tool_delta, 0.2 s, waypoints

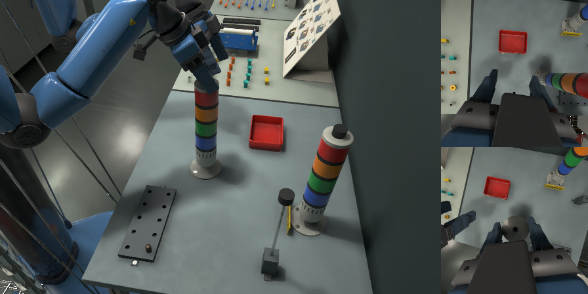R -20 393 632, 47 87 12, 25 0 -97, 55. L 4 439 791, 46 88 -12, -26 0 -97, 68. Base. Camera 1503, 2 69 72, 100 -2 0

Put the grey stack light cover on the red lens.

R499500502500499500494 L500500500 B500500500
